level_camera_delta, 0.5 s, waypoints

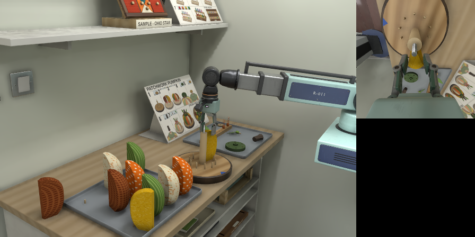R 135 497 1343, 0 100 0, -87 0 49, 38. Base. Camera 661, 1 32 95, 100 -2 0

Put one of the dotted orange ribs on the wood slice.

R470466446500541499516 B500500500
